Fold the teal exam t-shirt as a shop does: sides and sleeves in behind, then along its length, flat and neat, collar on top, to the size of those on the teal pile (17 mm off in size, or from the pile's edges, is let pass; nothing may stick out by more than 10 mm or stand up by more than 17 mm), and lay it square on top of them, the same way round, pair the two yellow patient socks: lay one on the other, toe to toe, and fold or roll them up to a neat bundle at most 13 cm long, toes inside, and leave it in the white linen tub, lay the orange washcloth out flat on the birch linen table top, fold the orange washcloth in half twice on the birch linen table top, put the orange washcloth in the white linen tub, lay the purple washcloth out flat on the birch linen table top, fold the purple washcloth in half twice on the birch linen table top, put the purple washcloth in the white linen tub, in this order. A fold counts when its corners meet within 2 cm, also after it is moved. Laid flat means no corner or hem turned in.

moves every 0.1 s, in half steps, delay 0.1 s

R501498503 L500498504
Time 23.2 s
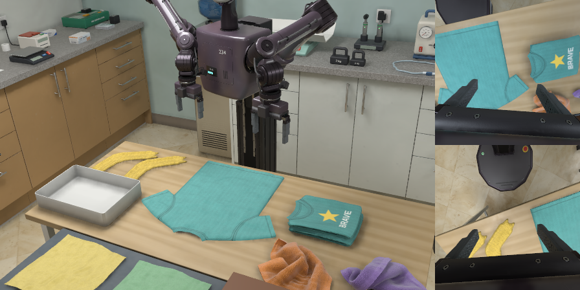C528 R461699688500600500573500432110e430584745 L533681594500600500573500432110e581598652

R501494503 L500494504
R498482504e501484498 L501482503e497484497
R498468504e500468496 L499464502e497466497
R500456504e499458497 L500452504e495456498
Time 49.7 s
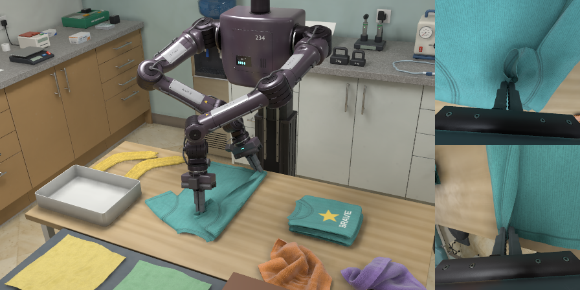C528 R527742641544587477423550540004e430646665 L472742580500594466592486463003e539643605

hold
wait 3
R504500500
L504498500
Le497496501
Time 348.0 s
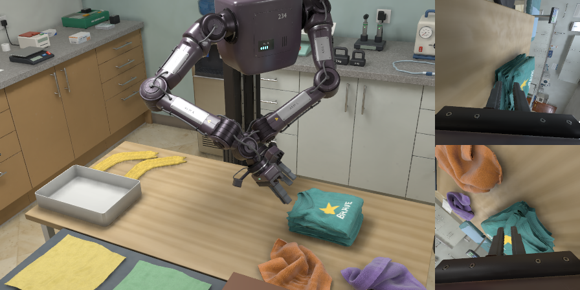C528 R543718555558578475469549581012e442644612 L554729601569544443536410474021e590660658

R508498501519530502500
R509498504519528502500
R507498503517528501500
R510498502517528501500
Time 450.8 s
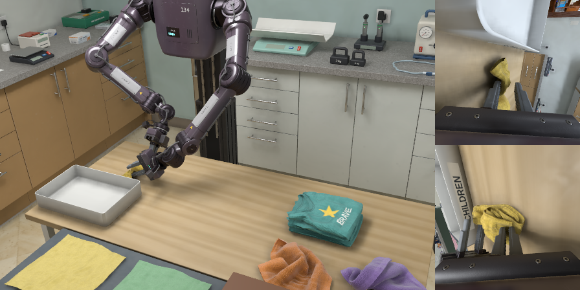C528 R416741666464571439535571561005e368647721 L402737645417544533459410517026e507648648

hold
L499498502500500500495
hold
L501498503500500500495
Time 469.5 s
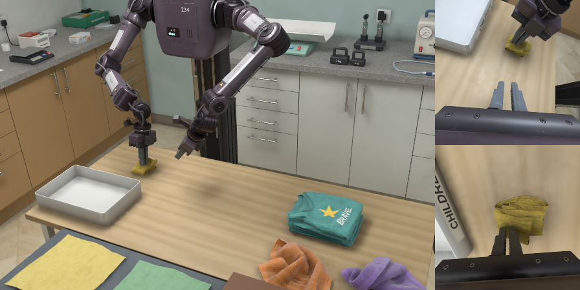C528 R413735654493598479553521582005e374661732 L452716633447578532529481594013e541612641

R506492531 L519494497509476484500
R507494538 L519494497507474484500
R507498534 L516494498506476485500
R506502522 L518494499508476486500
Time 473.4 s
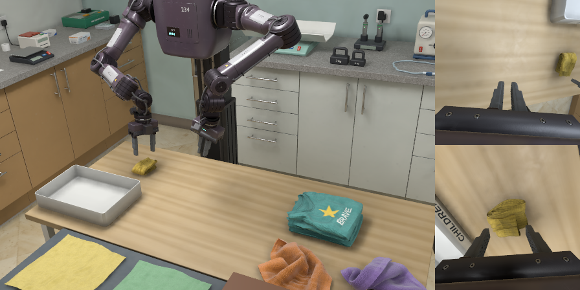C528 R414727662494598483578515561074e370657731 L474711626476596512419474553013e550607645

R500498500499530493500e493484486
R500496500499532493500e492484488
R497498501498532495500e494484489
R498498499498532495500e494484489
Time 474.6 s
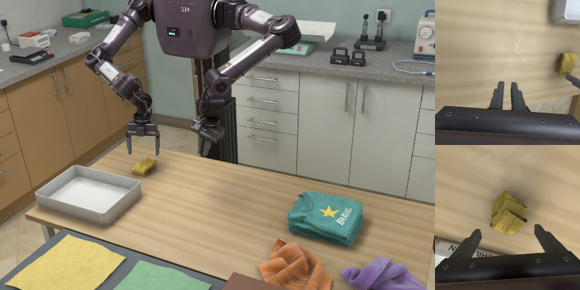C528 R413728660493598483599505490099e368651727 L475711626476596512419474553013e550607645

R498508499497534497500
R500510500496534498500
R498510499496534498500
R499512502497532497500
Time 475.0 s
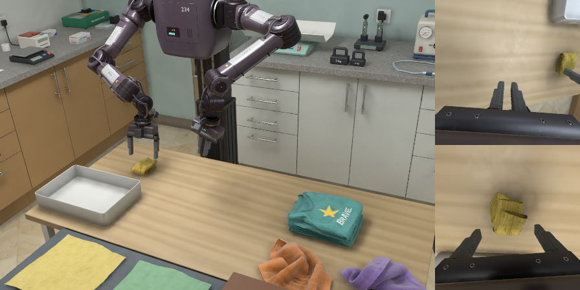C528 R413730660491598483593502464099e370654727 L474711626477596512419474553013e550607645

R499512502497522497500
R498514504498512499500
R498516504
R499518502
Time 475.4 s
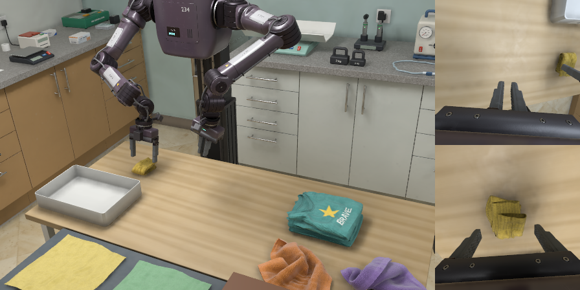C528 R413733660489598483585500448099e372656728 L475711626477596512419474553013e550607645

R499520502498500499500
R498520504
R498520504
R501522503
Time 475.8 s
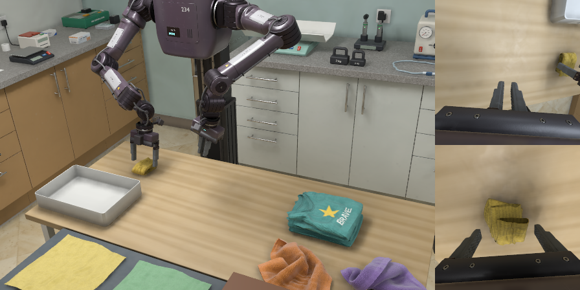C528 R413738659489598482585500447099e372657729 L475711626477596512419474553013e550607645

R501522503
R499518502
R499516502
R499514502
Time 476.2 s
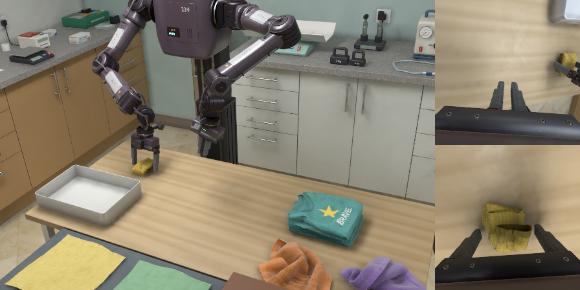C528 R413743659489598482585500447099e373658730 L474711626477596512419474553013e550607645

R498508504
hold
hold
hold
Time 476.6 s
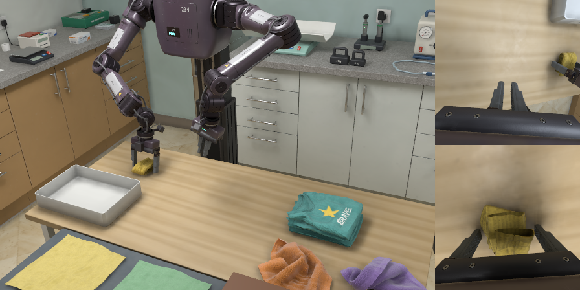C528 R413745660489598482585500447099e373658730 L474711626477596512419474553013e550607645

R501500503500500500495
hold
R499498502
hold
R499498502500500500495
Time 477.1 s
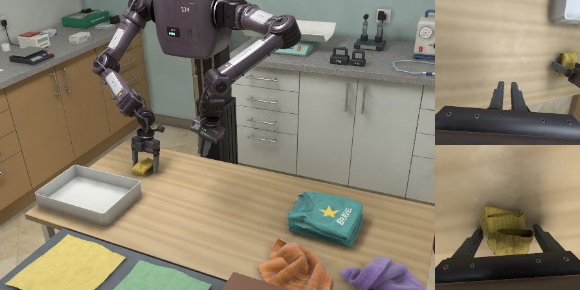C528 R413745659489598482585500447094e373658730 L475711626477596512419474553013e550607645

hold
R499498502500500500495
hold
R499498502500500500495
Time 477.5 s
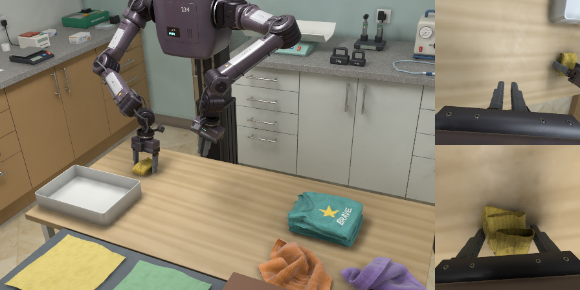C528 R413745659489598483585500447084e373658730 L474711626477596512419474553013e550607645

hold
R500498504498500499495
hold
R498500504500500500495
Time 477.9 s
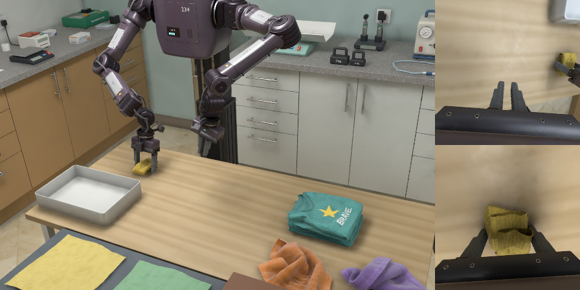C528 R413745660490598482585499447074e373658730 L474711626477596512419474553013e550607645

hold
R499498502500500500495
hold
R499498502500500500495
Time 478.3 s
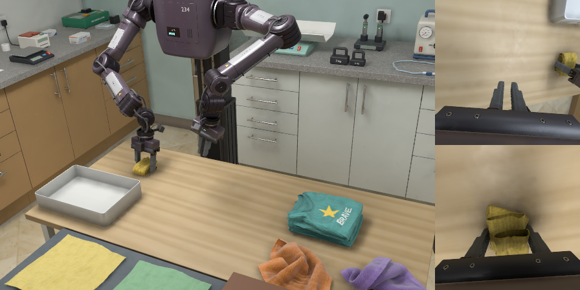C528 R413745660489598483585500447065e373658730 L474711626477596512419474553013e550607645

hold
R501500503500500500495
hold
R499498502500500500495
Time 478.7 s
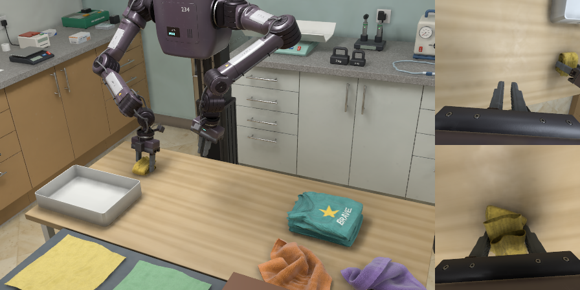C528 R413745659489598483585500447055e373658730 L474711626477596512419474553013e550607645

R498498504
R499498502498500499497
hold
hold
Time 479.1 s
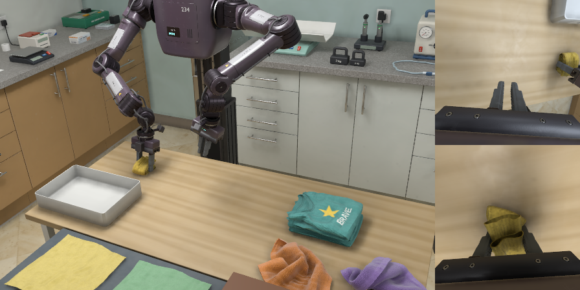C528 R413745659489598482585500447047e373658730 L474711626477596512419474553013e550607645

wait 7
R499494502
R499488502
R497482501
R497480501
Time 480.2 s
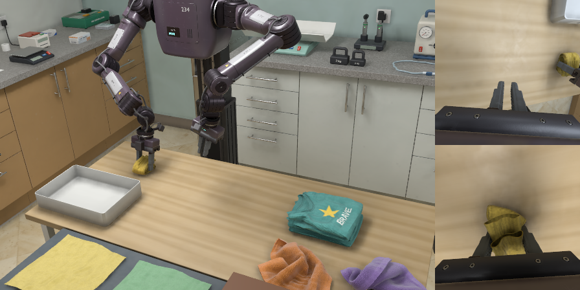C528 R413743659490598482585499447047e373658730 L474711626477596512419474553013e550607645

R497478501
R499478502
R500482500
R500484500
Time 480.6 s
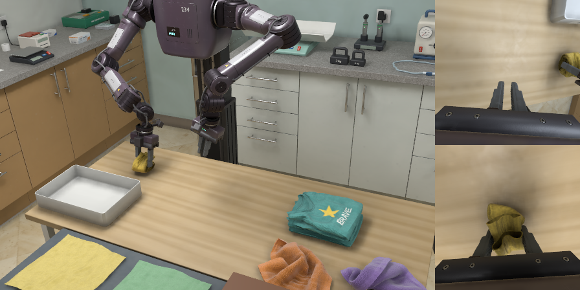C528 R413739659490598482585499447047e372658730 L474711626477596512419474553013e550607645

R499490502
hold
hold
hold
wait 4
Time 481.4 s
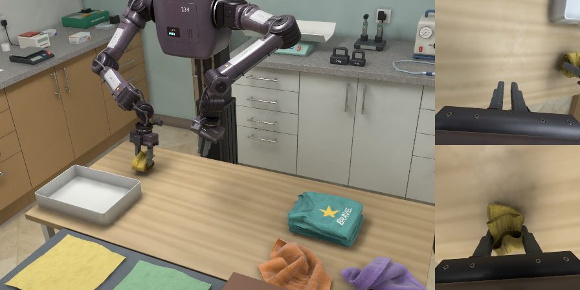C528 R413738659490598482585500447047e372657730 L474711626477596512419474553013e550607645

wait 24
R499498502500500500495
hold
hold
hold
hold
R499498502500500500495
hold
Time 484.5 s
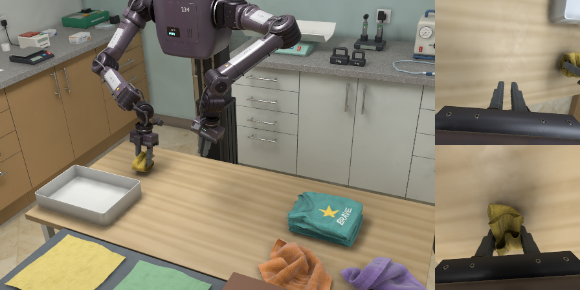C528 R413738659490598482585500447042e372657730 L474711626477596512419474553013e550607645

R500498504500500500497
hold
R498500504
hold
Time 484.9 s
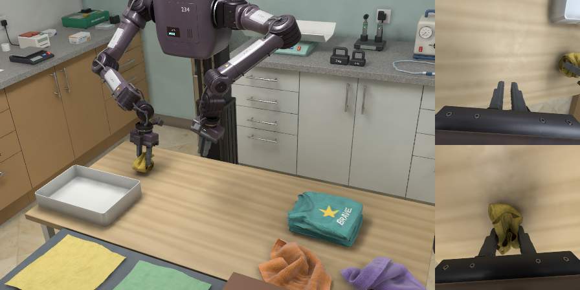C528 R413738659489598482585500447034e372657729 L474711626477596512419474553013e550607645

hold
R499498502
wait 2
R499496502
R497486501
R494474499
R488468497
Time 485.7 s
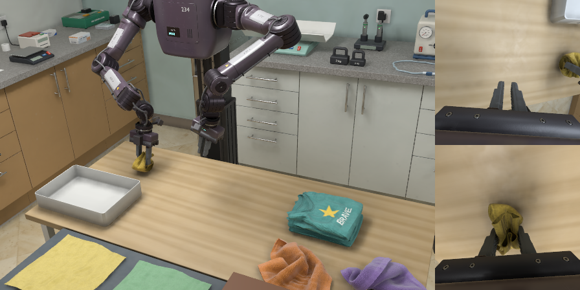C528 R412736659489598483585500447034e372657729 L474711626477596512419474553013e550607645

R486466496
R485466495
R484466493499500502500
R480470491
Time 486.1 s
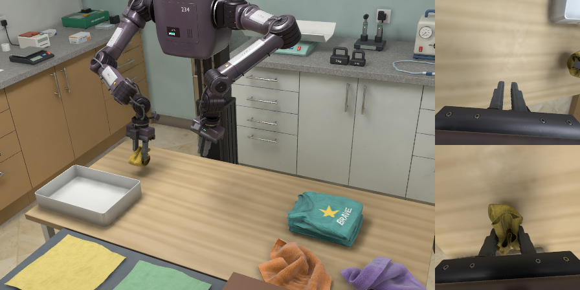C528 R410729657490598482585500447034e371656728 L474711626477596512419474553013e550607645

R478474490e490482489
R473478488e482474486
R467480486e478468486
R459484484500498500500e480472491
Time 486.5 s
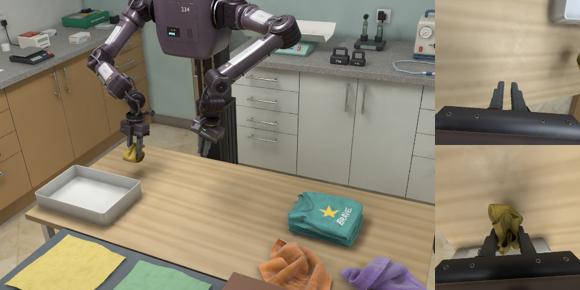C528 R405724654489598482585500447034e368652726 L475711626477596512419474553013e550607645

R455484483
R452484479497498501500
R451486478497498501500
R449490478
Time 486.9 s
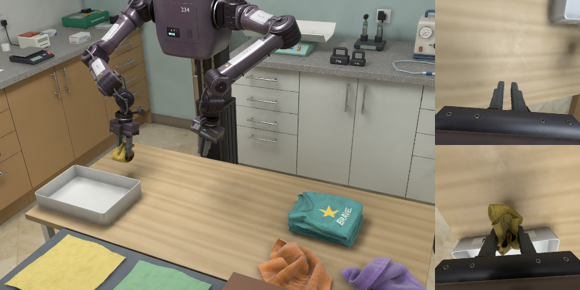C528 R395720650489598481586500449034e364647726 L474711626477596512419474553013e550607645

R448492475498498499500
R448494475
R449496476499498502500
R449498476
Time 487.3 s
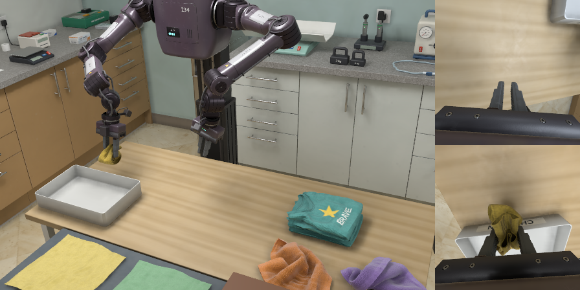C528 R384719644489598481586500450034e362644726 L474711626477596512419474553013e550607645

R448502475497498501500
R446502474497498501500
R446502474
R450504474500498500500
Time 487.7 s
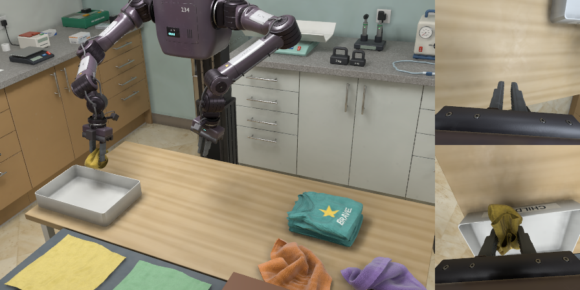C528 R372719638489597480587500451034e361641724 L474711626477596512419474553013e551607645

R454504476497498501500
R462506481497498501500 L499498502
R468508484
R476510485
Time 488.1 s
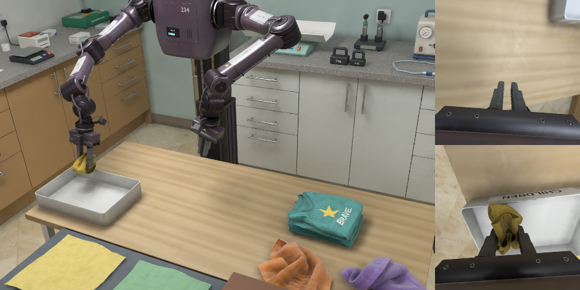C528 R362721632489597479588500452034e363639720 L474711626477596512419474553013e551607645

R481512489500498500500
R484520491
R488528493
R491532496
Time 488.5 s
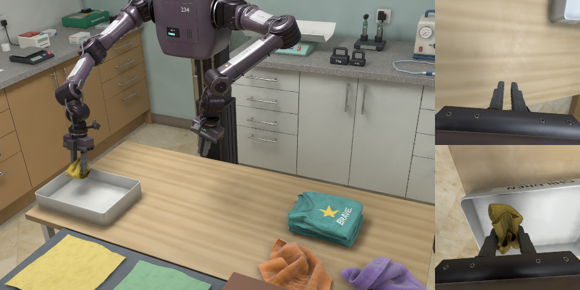C528 R357725628489597479588500453034e366638716 L474711626477596512419474553013e550607645

R492534499
R496532500
R497528501
R499514502
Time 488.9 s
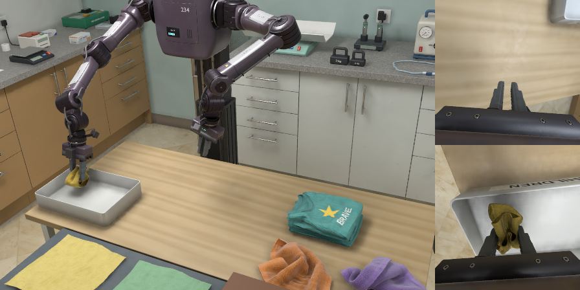C528 R355732627489597479588500453034e371639713 L474711626477596512419474553013e550607645

R500502504
hold
hold
hold
